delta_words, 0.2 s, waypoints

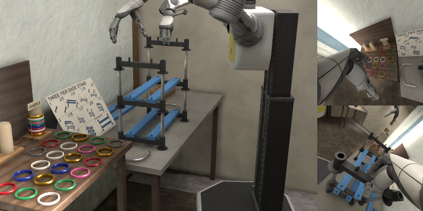R 50 357 2246, -1 100 0, -32 0 -95, 16, tips 15 29 134, 26 61 136, 6 62 134, -11 47 60. L -113 228 1586, 14 99 4, 96 -14 24, 104, tips 9 10 133, 25 -112 135, 6 -113 135, -11 -113 131. Base. Camera 809, 0 31 95, 100 0 0

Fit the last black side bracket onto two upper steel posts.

R down 5 away 1 cw 1 close 15t496525492i497488495m500489494r500499500 L right 0 tipaway 0
